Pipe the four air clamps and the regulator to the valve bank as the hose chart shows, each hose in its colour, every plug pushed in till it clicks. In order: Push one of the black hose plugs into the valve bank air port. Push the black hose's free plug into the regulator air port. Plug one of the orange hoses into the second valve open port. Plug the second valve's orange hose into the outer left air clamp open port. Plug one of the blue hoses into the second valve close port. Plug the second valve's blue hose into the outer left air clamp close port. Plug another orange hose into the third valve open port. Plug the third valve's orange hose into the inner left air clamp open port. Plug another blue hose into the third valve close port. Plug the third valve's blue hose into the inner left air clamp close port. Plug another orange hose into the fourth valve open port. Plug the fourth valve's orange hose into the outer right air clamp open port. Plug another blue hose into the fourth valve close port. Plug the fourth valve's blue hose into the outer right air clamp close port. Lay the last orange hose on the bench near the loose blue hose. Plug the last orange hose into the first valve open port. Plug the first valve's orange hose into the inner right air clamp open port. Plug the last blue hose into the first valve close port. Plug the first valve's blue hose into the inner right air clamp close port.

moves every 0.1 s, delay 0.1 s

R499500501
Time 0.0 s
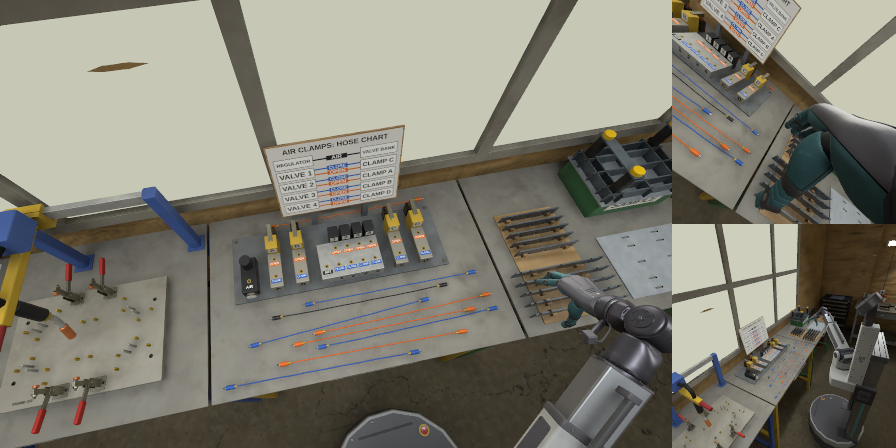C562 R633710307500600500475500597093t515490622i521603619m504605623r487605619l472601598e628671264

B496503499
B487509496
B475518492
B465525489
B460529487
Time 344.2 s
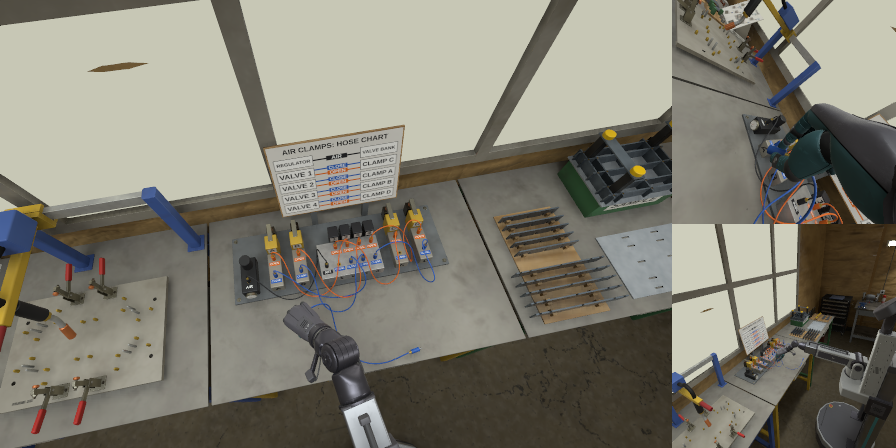C562 R472741305487593534418471550000t519539622i516561622m507533570r492529564l483531557e512705256

R539501531513491489500
R537501533513491489500
R533502535512490489500
R528502539512490490500t501512495i502488497l501500500
R523502543512491490500t501514494i502487496
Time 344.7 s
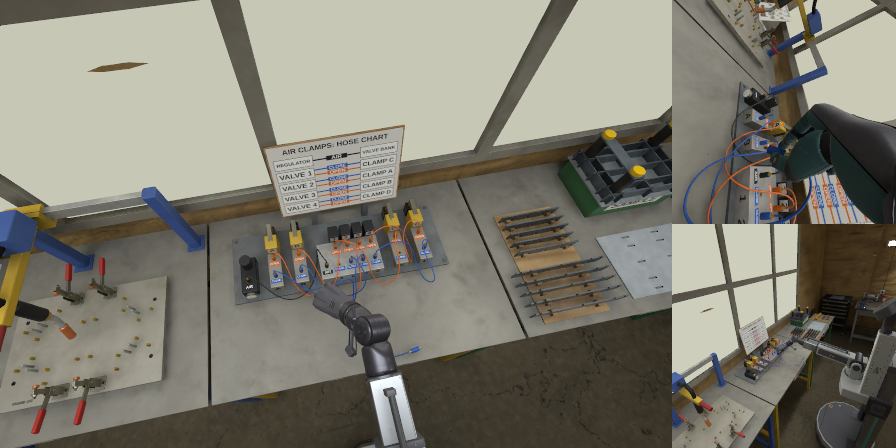C562 R492742323498585552406481528000t519539622i516561622m507533570r492529564l483531557e525706270

R518502545511492490500i502486496
R514503546511491490500t500513495
R513506545512491490500
R511510542512491491500
R509517531508494494500
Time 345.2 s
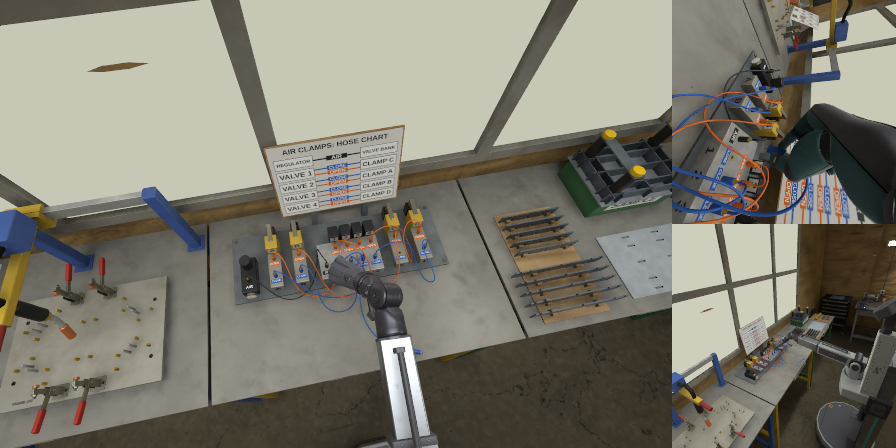C562 R501743347502573569400495508000t519539622i516561622m507533570r492529564l483531557e531709290

R506524520504497496500
R503529510502499498500
R501531504t500509497i501491498
R499530501t499505498i501495499
R496527501m500500502l501500502
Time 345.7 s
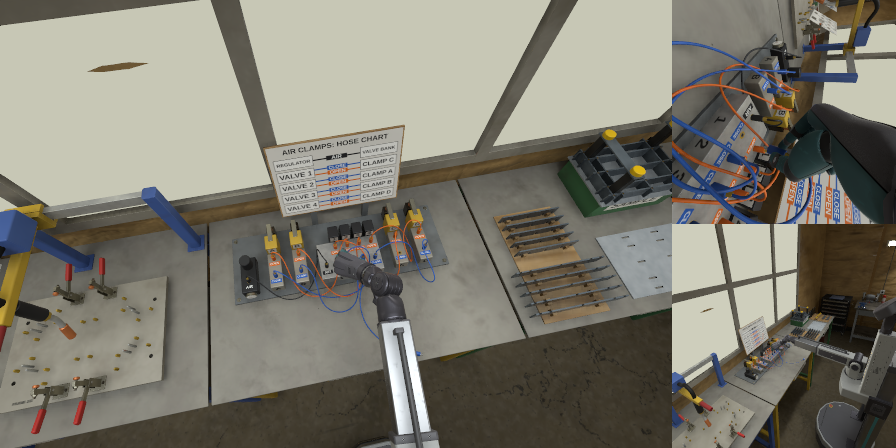C562 R503757355503568573400500504000t519539622i516562622m507533570r492529564l483531557e532722295

R493519503m500500503r499500500
R490509504l501500503
R491504504
R494501503
R497500502t497508497i500496499m500500501r500501500
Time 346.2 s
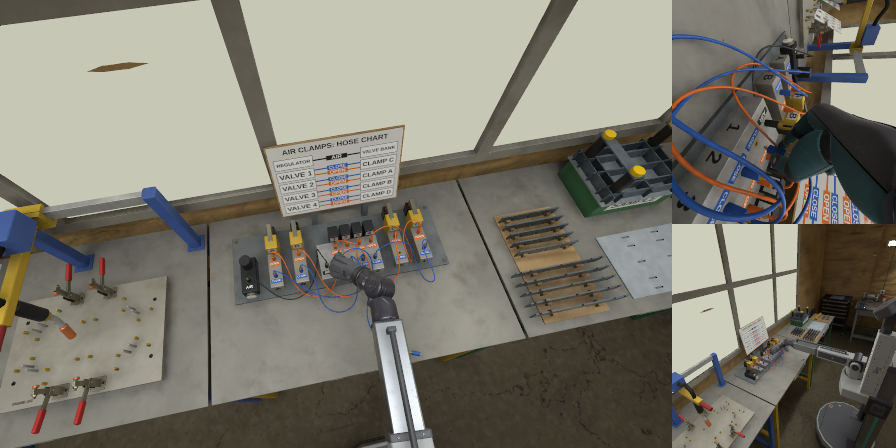C562 R499764357503568573400500504000t519538622i516562622m507533573r492529566l483530558e528727297

hold
hold
hold
hold
hold
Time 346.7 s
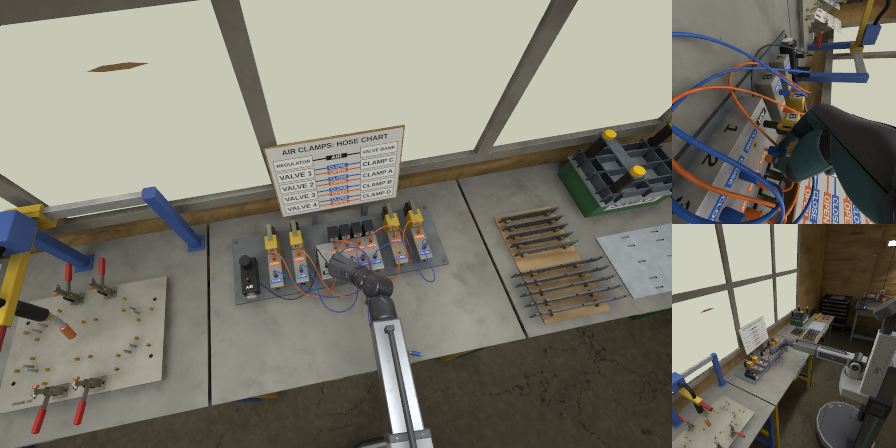C562 R498764357503568573400500504000t516539622i516563622m507533574r492530567l483530559e528727297

hold
R500500500
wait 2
R501500500
hold
R500501500
R500504500501500501500
R499508500
R500509501
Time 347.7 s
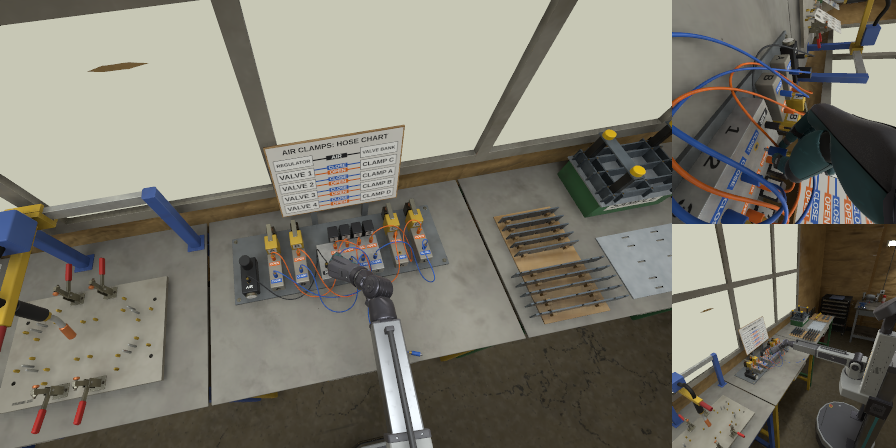C562 R498766357502568574400500504000t516539622i516563622m507533574r492530567l483530559e528729297

R500508501501500500500
R500507500
R500506500
R500505500
R501504500
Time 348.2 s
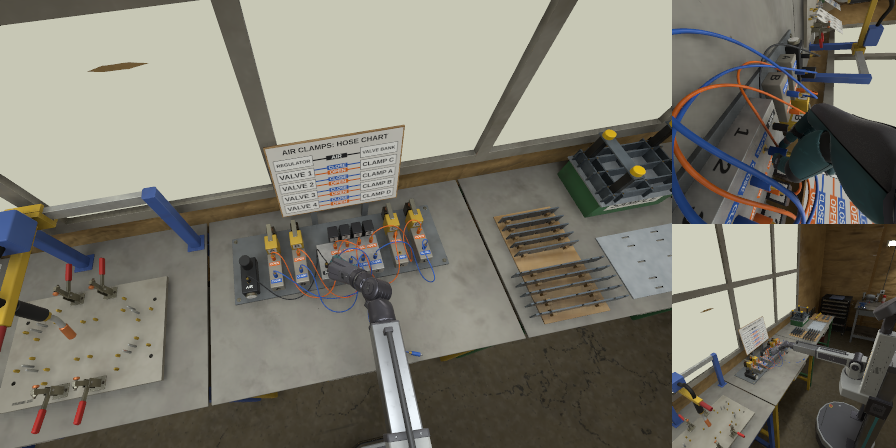C562 R498770357503567574400500504000t516540622i516564622m507533574r492530567l483530559e527732296

hold
Rt501508497i501492498r499500498
R500501501t501509496i501491498m500500498r499500497l500501500
Rt501511496i501489498r500499497l500501499
Rt502512495i502488497m500500497r500499497
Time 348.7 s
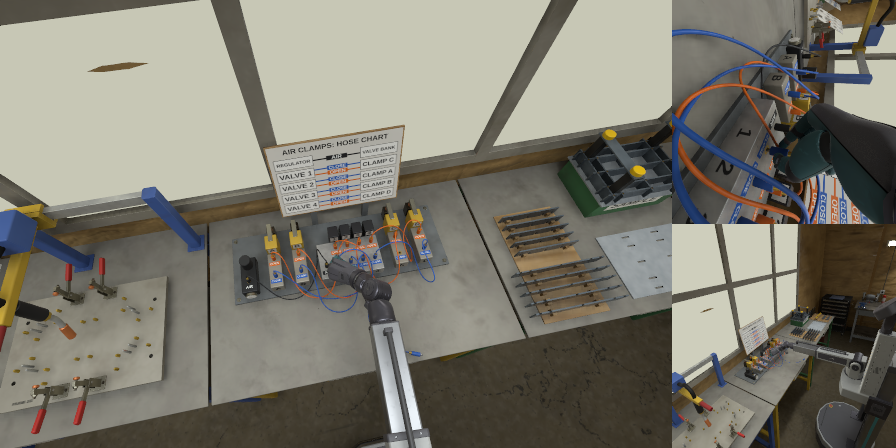C562 R498770357502567574400500504000t515541621i516564622m507533572r492530565l483531558e527732296

Rt502513495i502486497l501500499
Rt502514494i502485496
hold
hold
R502501502499500501500t503522489i504477492l501500501
R502502502498500502500t505529484i506469488
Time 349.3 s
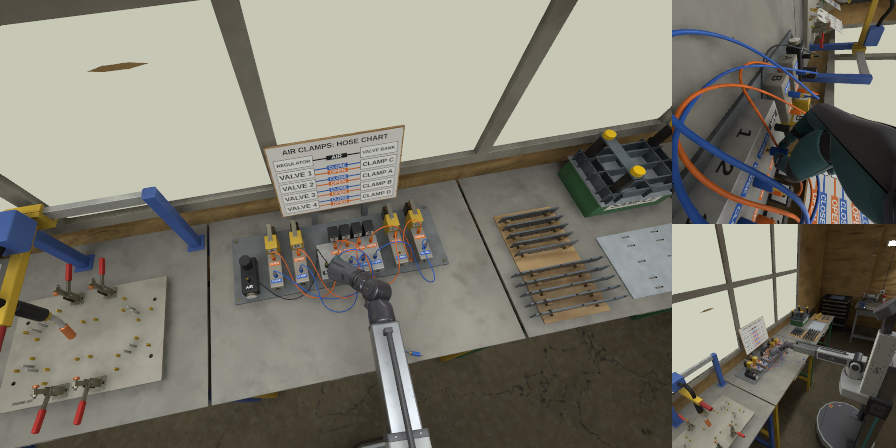C562 R498770357502567574400499504000t515541621i516563622m507533571r492529564l483531557e528732297

R503505502498500502500t505530483i506468487
R503508501
R503510501l501500500
R503510502
R503509502
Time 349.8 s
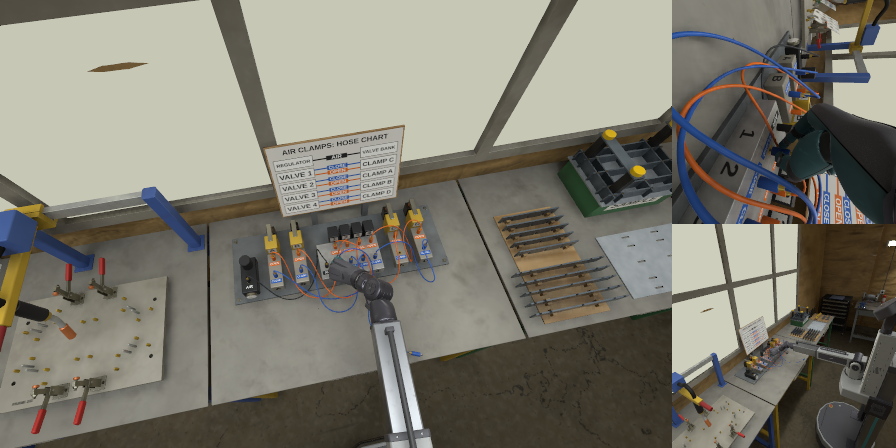C562 R498772357500568573400497504000t513543620i516563622m507533570r492529564l483531557e529735297

hold
hold
hold
R503503503t506524487i505471489m500500501r499500500l500500502
R503502503t504510494i503483495m500500506r499501504
R502501503t502492500i500498499m499502512r500501506l500500508
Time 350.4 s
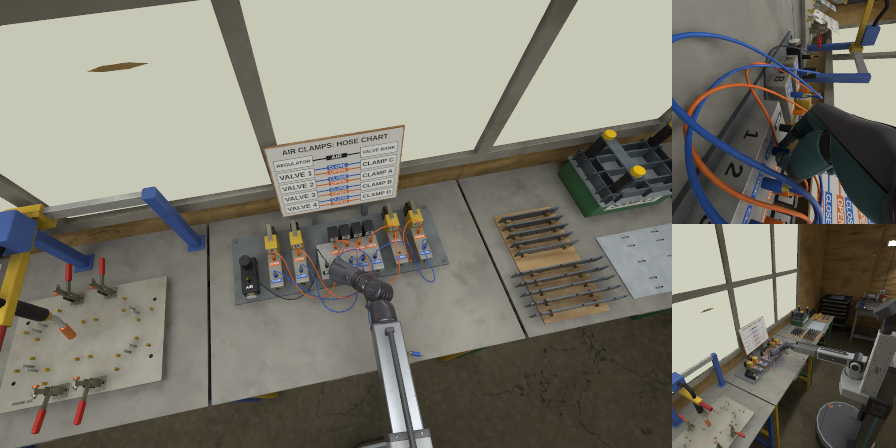C562 R498772357500568573400497503000t513543620i516563622m507533571r492529565l482531557e529735297

R502500503t501486501i499503500m499503513r500502512l500502512
R503500502t501485502
Rt500491502i499502501m500501505
Rt500497501m500501503
Rt500501500l500500502
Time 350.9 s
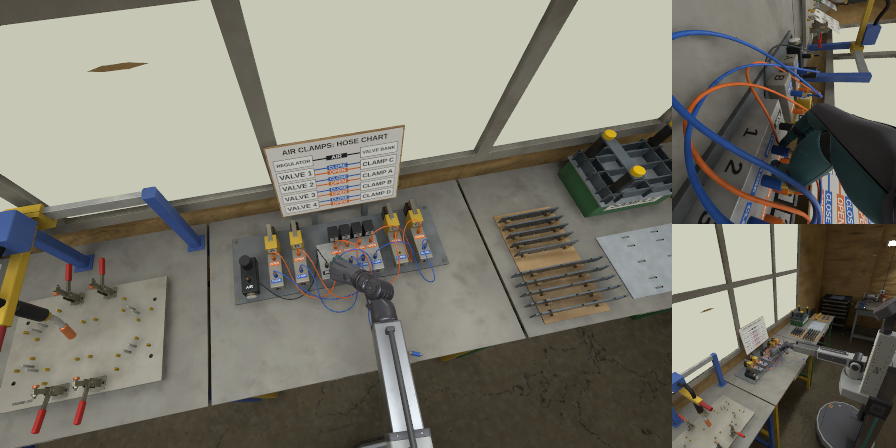C562 R499772357501568573400497504009t515528622i515568623m506536585r492531577l482532569e529734297

R501499501t500504500
R500496498t501508498i501493499m500499499r500500498l501500500
R500491494t501511497i502489498m500498496r500499496l502499496
R499485488498502501500t500498500i501497500m500500501r499500500l500500501
R497481483497506502500i500501500m500501502
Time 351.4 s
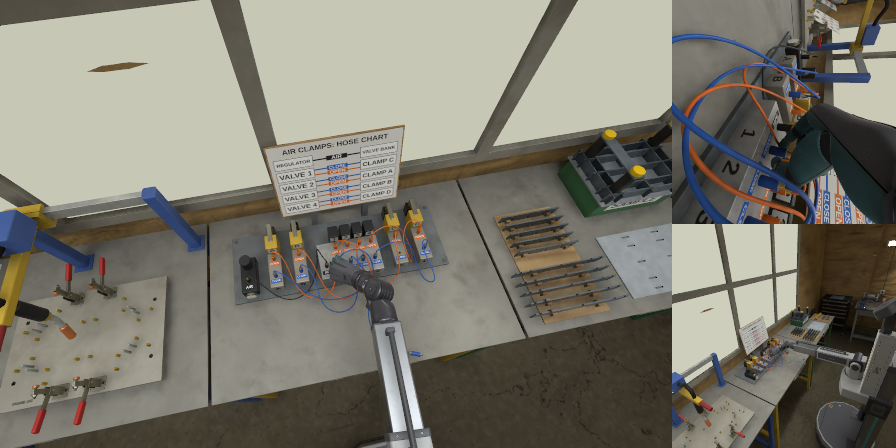C562 R499770355501569573400497504000t516537620i516562622m506535584r492531576l482531568e529731295

R493479479495510504500l500501502
R490478478492513506500l501501501
R489478479491515507500
R489478479491516506500
R491476480492516506500
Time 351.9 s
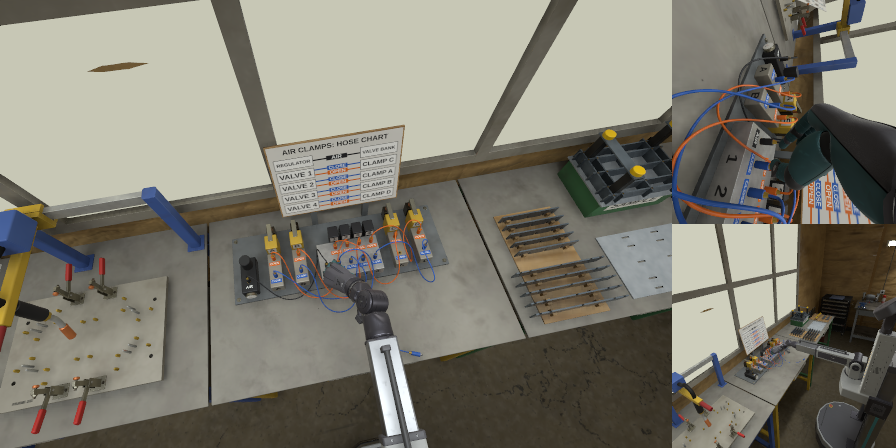C562 R494759344509577563404489526005t515530622i516565623m506536587r491531578l482532570e521719282

R494474482493516505500
R500467485496516501500
R508462485499517498500
R519470481500518496500
R528484477500519495500
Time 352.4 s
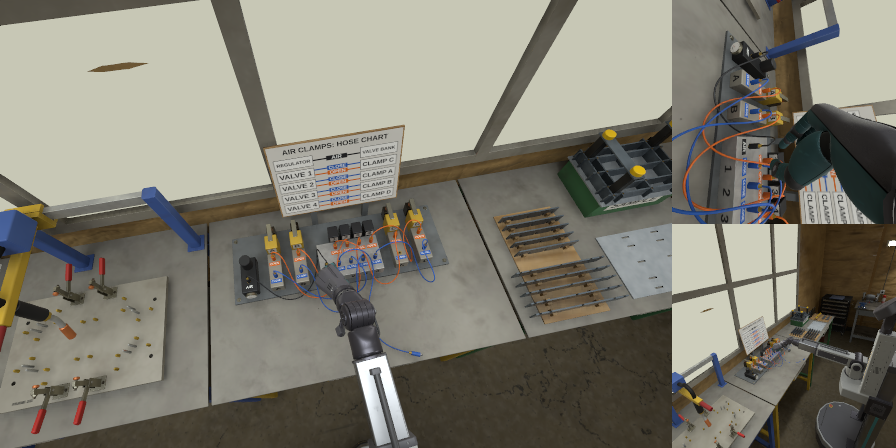C562 R495742334523582552417489555005t515530622i516565623m506536587r491531578l482532570e514704269

R534494473500519495500
R538500471500519495500
R540504470500519495500
R540507470499519495500
R538511472499518495500
